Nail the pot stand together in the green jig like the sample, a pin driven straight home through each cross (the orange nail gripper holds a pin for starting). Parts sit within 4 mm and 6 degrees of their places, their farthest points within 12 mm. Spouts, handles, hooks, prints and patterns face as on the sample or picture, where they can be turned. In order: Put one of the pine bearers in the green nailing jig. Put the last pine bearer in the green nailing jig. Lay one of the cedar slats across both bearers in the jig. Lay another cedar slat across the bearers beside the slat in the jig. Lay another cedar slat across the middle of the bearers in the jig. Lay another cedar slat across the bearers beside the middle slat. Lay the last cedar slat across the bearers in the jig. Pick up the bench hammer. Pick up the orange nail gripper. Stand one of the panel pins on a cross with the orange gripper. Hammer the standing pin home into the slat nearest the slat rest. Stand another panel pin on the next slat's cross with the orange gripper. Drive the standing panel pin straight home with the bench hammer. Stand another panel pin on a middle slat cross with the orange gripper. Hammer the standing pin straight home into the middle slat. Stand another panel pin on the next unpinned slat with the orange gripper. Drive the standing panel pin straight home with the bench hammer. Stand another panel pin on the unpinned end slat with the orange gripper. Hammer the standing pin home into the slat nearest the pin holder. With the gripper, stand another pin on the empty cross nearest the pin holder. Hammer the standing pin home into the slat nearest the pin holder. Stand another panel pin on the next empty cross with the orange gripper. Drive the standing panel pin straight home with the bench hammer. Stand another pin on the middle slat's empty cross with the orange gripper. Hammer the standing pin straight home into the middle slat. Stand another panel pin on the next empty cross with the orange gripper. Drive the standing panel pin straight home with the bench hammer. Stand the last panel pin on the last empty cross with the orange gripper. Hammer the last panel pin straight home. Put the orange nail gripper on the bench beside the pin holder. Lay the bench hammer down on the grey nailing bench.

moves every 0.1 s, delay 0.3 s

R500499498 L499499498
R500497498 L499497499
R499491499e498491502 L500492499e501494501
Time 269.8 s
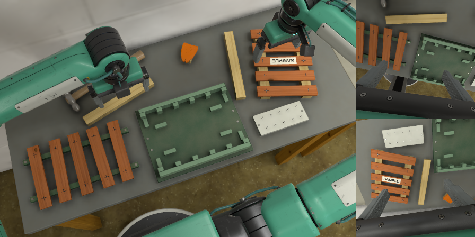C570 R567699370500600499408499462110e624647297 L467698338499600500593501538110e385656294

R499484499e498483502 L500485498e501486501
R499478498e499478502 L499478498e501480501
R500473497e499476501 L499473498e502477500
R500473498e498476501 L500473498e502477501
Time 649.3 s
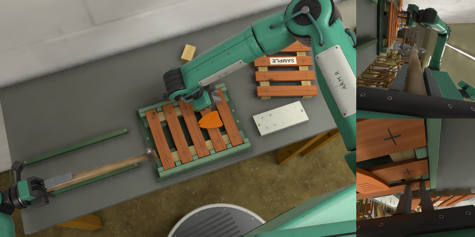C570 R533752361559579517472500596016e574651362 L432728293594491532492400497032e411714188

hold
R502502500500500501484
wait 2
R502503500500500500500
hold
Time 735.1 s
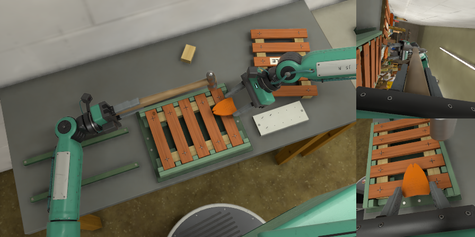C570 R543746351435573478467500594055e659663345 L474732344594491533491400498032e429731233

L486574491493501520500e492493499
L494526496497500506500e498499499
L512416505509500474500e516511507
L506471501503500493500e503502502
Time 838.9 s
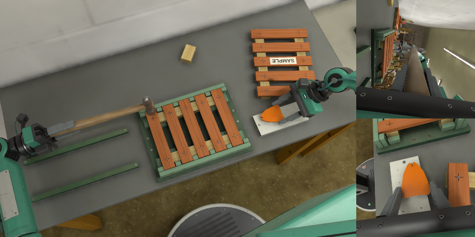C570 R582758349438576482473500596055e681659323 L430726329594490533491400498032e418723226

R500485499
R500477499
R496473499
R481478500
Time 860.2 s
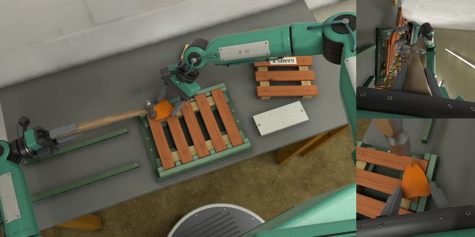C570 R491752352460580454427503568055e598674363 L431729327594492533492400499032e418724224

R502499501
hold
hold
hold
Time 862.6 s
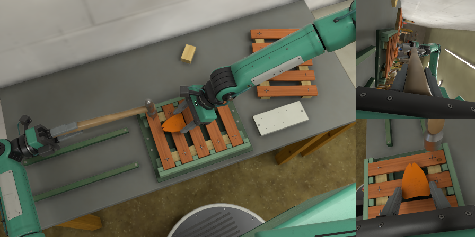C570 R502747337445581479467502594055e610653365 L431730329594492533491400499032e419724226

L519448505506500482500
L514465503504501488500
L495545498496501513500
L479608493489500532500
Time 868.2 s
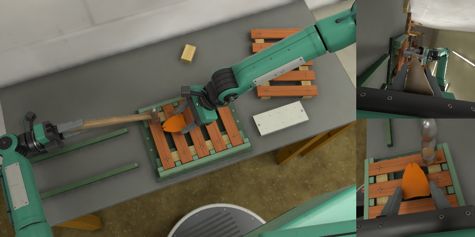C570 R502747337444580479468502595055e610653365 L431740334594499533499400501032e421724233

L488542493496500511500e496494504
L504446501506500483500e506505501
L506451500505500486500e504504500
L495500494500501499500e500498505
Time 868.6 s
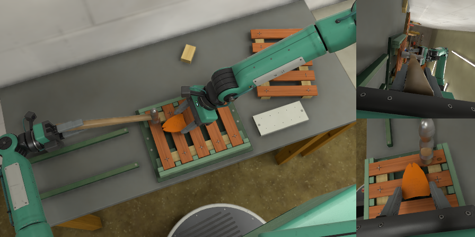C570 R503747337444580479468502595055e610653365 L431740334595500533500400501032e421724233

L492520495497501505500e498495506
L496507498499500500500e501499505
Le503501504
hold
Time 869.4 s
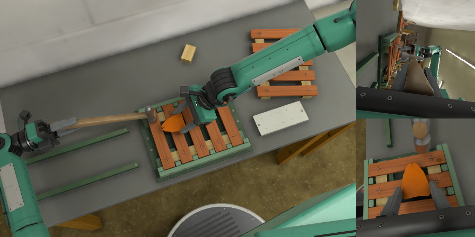C570 R502747337444580479468502595055e610653365 L430732333594493533493400498032e420724232

R546496506500500502500 L539491484499501501500
R553498507500500502500e560512483 L536499486
R551501507500500502500 L526509490500501498500
R536510505 L513516494
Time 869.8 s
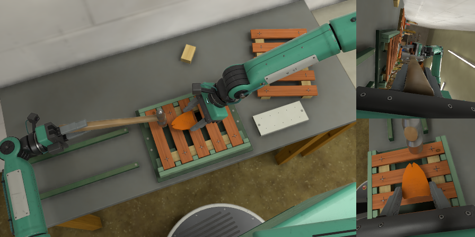C570 R512745339444580479468502595055e619652363 L440730330594496534496400500032e421726225

R519517502 L504519497
R507518500 L499517499
R501514499500500500510 L500510500
L501503499
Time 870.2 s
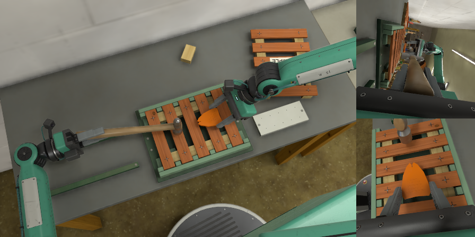C570 R530747341442578479468501595055e642656356 L449735326594498533498400500032e424730218

R501501498
hold
hold
hold
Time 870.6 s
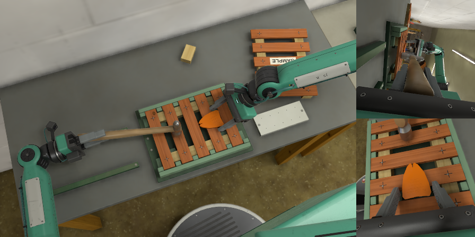C570 R531753341442578479468502595065e642660356 L449740326594498533497400501032e426731219

R501497499
R506489501
R510479503501500499500
R501470500501502496500e501480501
R485465495502505493500e482473509
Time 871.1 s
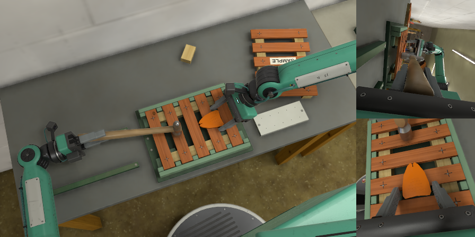C570 R532752342442578479468502595065e642659355 L449740326594498533497400501032e426731219

R471463491503507491500e464470515
R464464488503508489500e454470517
R462464487503508489500e445471515
R461467486503508490500e442471512
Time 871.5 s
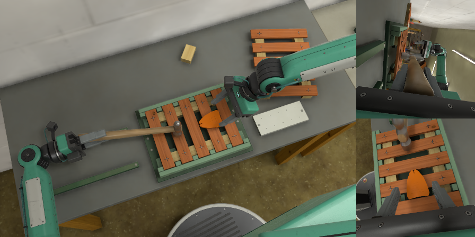C570 R529739341446583483472502596065e643652356 L449740326594498533497400500032e426731219

R457475485503506492500e437476509
R452486485502505494500e433485506
R450500485501503496500e435499504
R449509486e439507501
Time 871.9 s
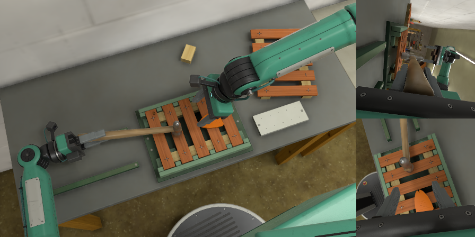C570 R513725336459591493484500599065e621639362 L449740326594498533497400500032e426731219

R450515486e442514498
R452517486e445518495
R461518488e455518494
R471520492
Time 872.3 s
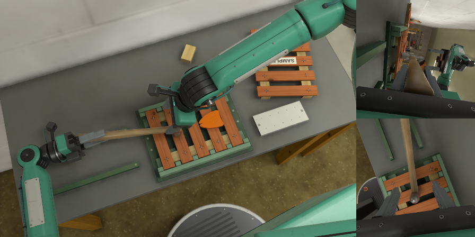C570 R488727330464593495487500599065e587637363 L449740326594498533497400500032e426731219

R481524496
R489525498
R492524499
R493521498
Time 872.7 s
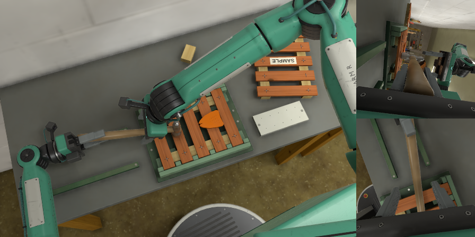C570 R475735326464593495487500599065e574643361 L448740326594497533497400500032e426731219

R496512499
R500504499
hold
R502499499500500500460
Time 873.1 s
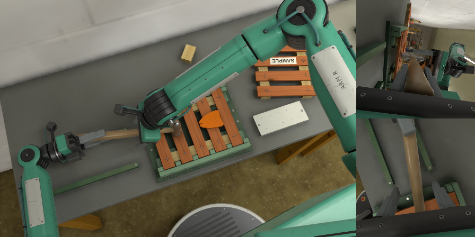C570 R471745326463593495487500599065e568651360 L449740326594498533497400500032e426731219

R501499499500500500460
R501499499500500500460
R501499500500500500467
hold
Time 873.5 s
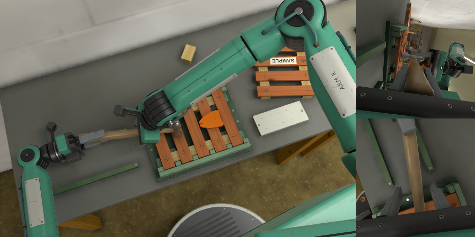C570 R470745326463593495487500599043e568652360 L449740326594498533497400500032e426731219

R502499498
hold
hold
hold
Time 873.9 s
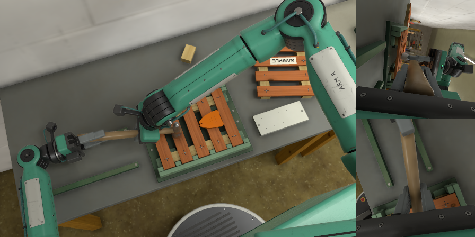C570 R470745326463593496488500599020e568652360 L449740326594497533497400500032e426731219

hold
L501498500500500501512
hold
hold
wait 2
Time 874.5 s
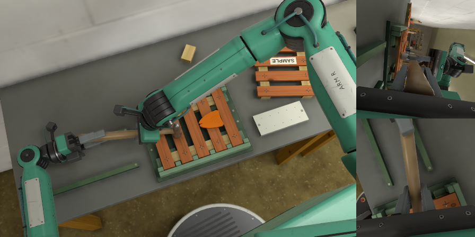C570 R470745326463593496488500599020e568652360 L448739326595499533499400500042e425731219

hold
L503499499500502500500
L503499499500505500500
L502498499500509500500
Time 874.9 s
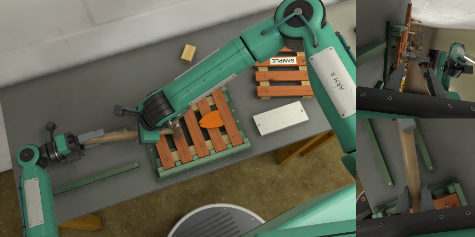C570 R470745326464593495487500599020e568652360 L448739326595498533498400500044e425731219

L502499499500512500500
L501498499501513500500
L502499498501510500500
L501498498500507500500
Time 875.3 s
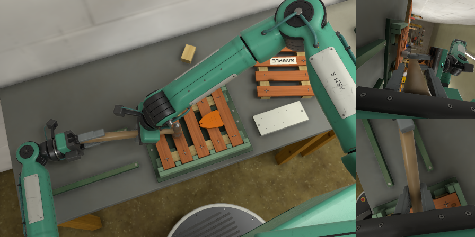C570 R470745326463593496488500599020e568652360 L449739326597498526498400501044e425730223

hold
hold
hold
L502499500500500500460
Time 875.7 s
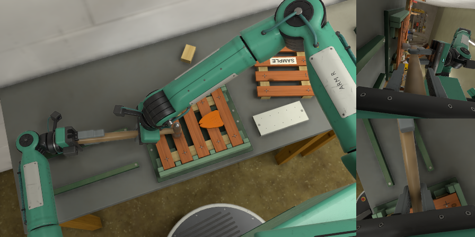C570 R470745326463593495487500599020e568652360 L449739325599498511498400500044e425728231

L502499500500500500460
L501499500500500500460
L501498499500500500490
L501498499500500499490
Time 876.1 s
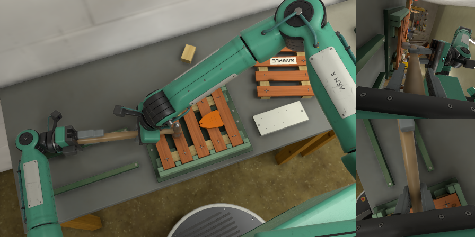C570 R470745326463593495487500599020e568652360 L449739325599498510498400501033e424727232

L501498499500500499490
hold
hold
hold
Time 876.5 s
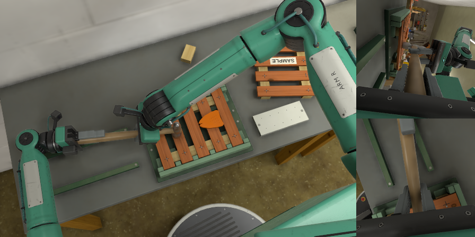C570 R470745326463593495487500599020e568652360 L449740325599499511498400501032e424727232

hold
R502499499500500500540
R502499499500500500540
R501499500500500500536
R501499500
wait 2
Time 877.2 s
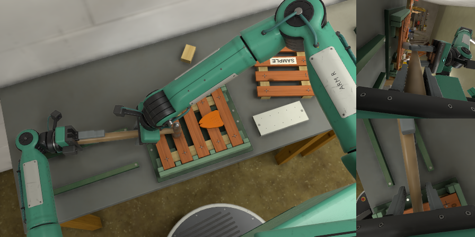C570 R470745326463593495487500599050e568652360 L449739325599499511499400501032e424727232

R504493499e501493500
R508482500
R515471502500500501500
R522463503500499502500
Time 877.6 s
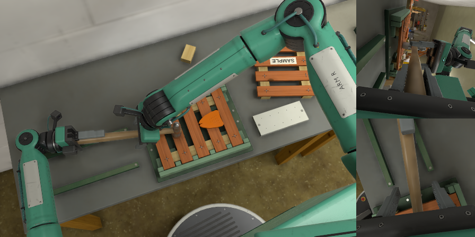C570 R470745326463593495487500599064e568652360 L448739325599499511499400501032e424727232

R532463505499496505500
R541471508498494509500e561489510
R547479511497492511500e571497508
R548482511496491511500e574503503
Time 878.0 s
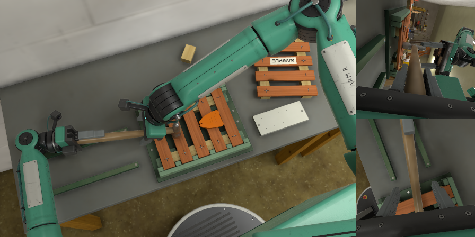C570 R476735327462592495487500599064e575644361 L448739325599499511499400501032e424728231

R549486510496492511504e574508497
R550492511497493511500e576512492
R549503511498494509500e568518488
R546516512498496507500e557522486
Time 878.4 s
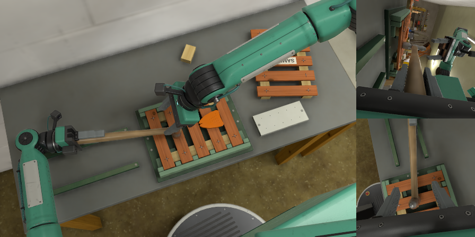C570 R494724331450586487476501597064e604641364 L448739325599499510499400501032e424727232

R542527512498498506500 L501494499e500501502
R540532512499499505500 L501484499
R538533510500500504500 L501473499
R537531510500500503500 L500463499501500497500
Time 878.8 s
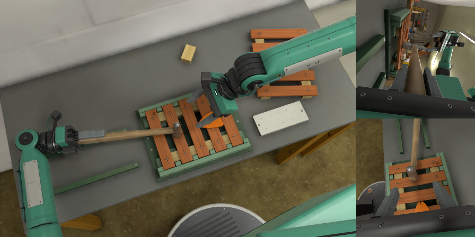C570 R514725336440577479468501595068e633648359 L449739325599499511499400501032e424727232

R533528509500499503500 L500464499
R525521507 L500470499
R515513504500500501500 L500480499
R505505501 L500490499
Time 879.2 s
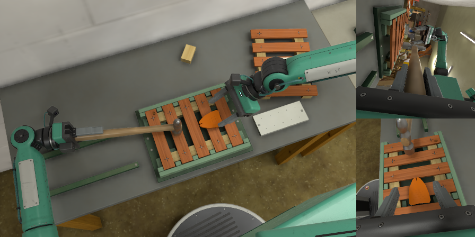C570 R533741342435572477467500594068e654661349 L449728325599501511501400501032e421725230

Re499500501
R500499499500500500500 L500498499501500496500
hold
L501497498500500496500
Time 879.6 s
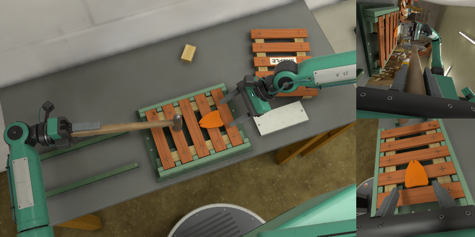C570 R538746344433571477467500594068e657663347 L449722326599501511501400501032e420725229

L501497498500500496500
hold
L500498499
hold
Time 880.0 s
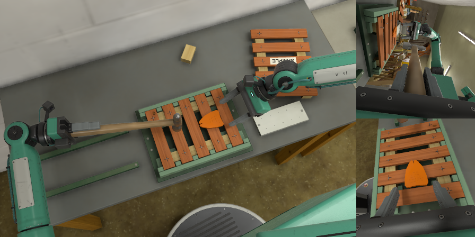C570 R538746344433571477467500594068e657663347 L449722326599499511499400501032e421725230

R499499498 L500498499501500496500
hold
hold
L501497499
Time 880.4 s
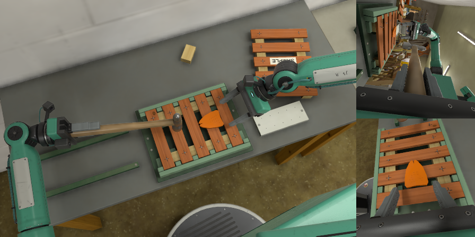C570 R538746344433571477467500594068e657663347 L449722325599499511499400501032e421725230

hold
R499500499 L500497499500500497500
R494505497
R488511496
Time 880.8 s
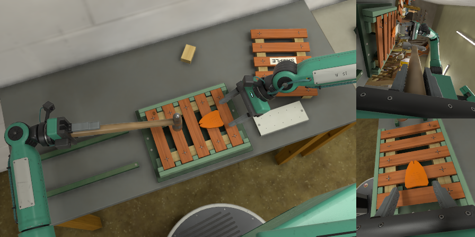C570 R538746344433571477467500594068e656663347 L449722326599498511498400500032e421725230

R486513495e482506511
R488512495e482505510
R493507496e490503506
Re493502503 L501497498
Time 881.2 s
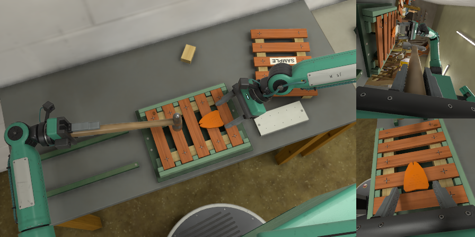C570 R534749343433571477467500594068e653664349 L449722326599498511498400501032e421725230

hold
R500499499500500501500
hold
R500499499500500500460
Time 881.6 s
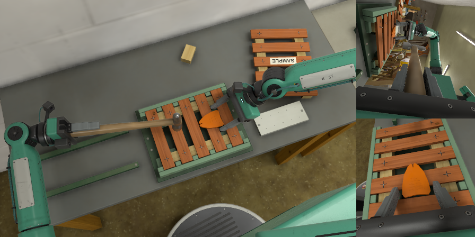C570 R532752342434571477467500594068e649665352 L449722326599498511498400500032e421725230

R500498499500500500460
R500499498500500500460
R500499499500500500490
R500499499500500500490
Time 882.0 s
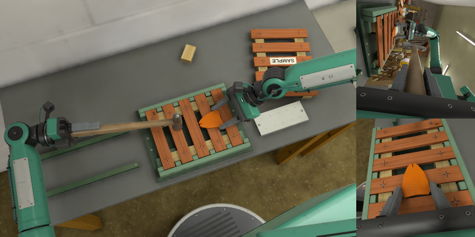C570 R532752342433571477467500594055e649665352 L449722326599498511498400501032e421725230

R500499499500500500490
hold
hold
hold
hold
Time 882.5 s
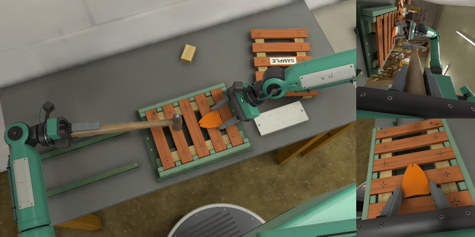C570 R532752342433571477467500594055e649666352 L449722326599498511498400500032e421725230

R501492498
R501486498
R500484499
R500486499
R500491499
hold
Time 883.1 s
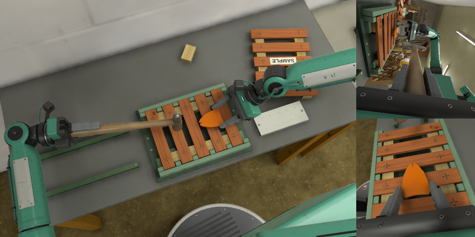C570 R532748342433571477467500594055e650664351 L449722326599498511498400500032e421725230

hold
hold
R490499497
R478500495e474495515
R466500493501500499500e459492521
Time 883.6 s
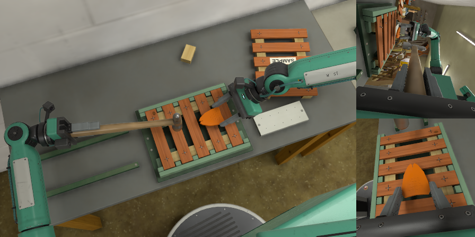C570 R532746342433571477467500594055e651663351 L449722326599498511498400501032e421725230

R458500492501500498500e451493522
R454500491501500498500e446496520
R458500491
R466499492501500499500
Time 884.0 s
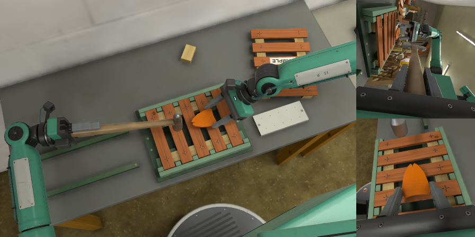C570 R524746341434571477467500594055e641661356 L449722326599498511498400501032e421725230

R478500494
R489499497
hold
hold
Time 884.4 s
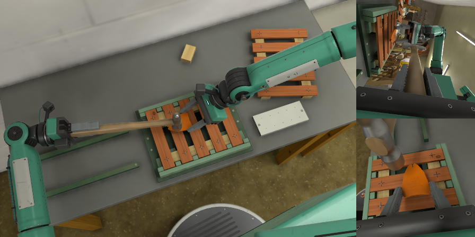C570 R506747337436573477467500594055e621660363 L449722326599498511498400500032e421725230

hold
hold
hold
hold
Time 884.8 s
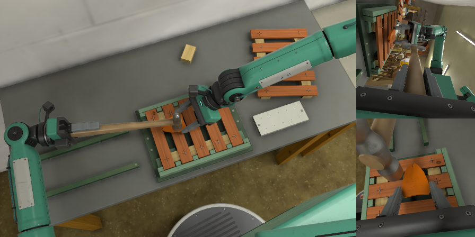C570 R503747337436573477467500594055e618660363 L449722325599498511498400500032e421725230

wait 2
L492502499500496496500
L482508500501492495500
L471514499501489494500
L468515499501488494500
L471513500501489494500
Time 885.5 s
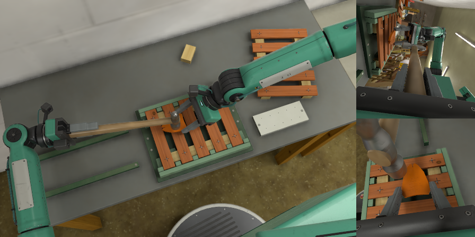C570 R503747337436573477467500594055e618660363 L446723326599497515497400500032e421725229

L480509500501492495500
L491502500
L499499499
L502497499501500497500
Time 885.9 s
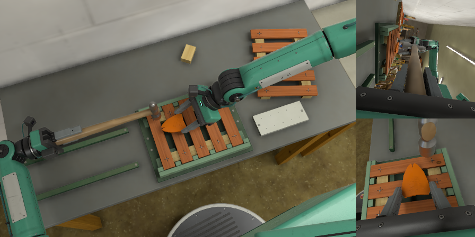C570 R503747337436573477467500594055e618660363 L433730326595492531492400499032e421726225

hold
R501499498 L502494499502500496500
L510478501504500492500e502502501
L518462503506500486500e506506500
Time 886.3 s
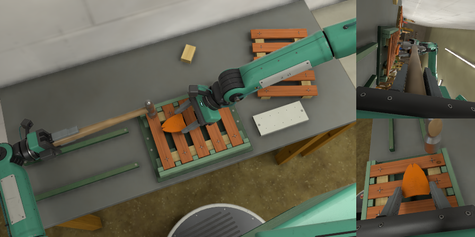C570 R503747337436573477467500594055e618660363 L432731326594491533491400499032e421727224

L519453503507500483500e511509503
L514466502505501488500e510508505
L495545498496500513500e496495505
L479608493489500532500e487487506
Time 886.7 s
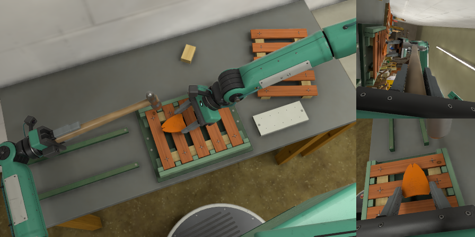C570 R503747337436573477467500594055e618660363 L437721327592478532479402494032e422728223

L492529496496500508500e497497502
L515415504509500473500e513511502
L508473500503500494500e503502501
L487574491493501521500e493492507
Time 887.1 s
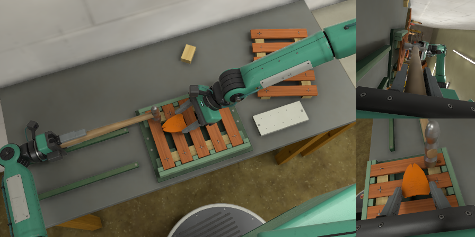C570 R503747337436573477467500594055e618660363 L433740327594498533498400499032e421726224

L495524497497500506500e497498502
L513416505510500473500e513510502
L506471500503500492500e504503501
L486572491492501520500e493491507
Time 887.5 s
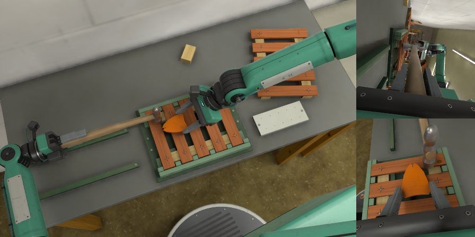C570 R503747337436573478467500594055e618660363 L434740326595499533499400500032e421727224

L488543494495500512500e494494502
L503447501506500483500e506505501
L505453499505500487500e505504500
L494500494501501499500e500498504
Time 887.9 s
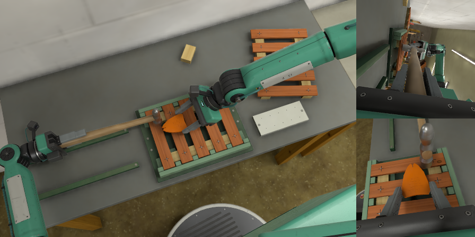C570 R503746337436573478467500594055e618660363 L433741326595500533500400500032e421727224

L492520495498500505500e498497504
L496507498e501500504
Le504502504
L502497499
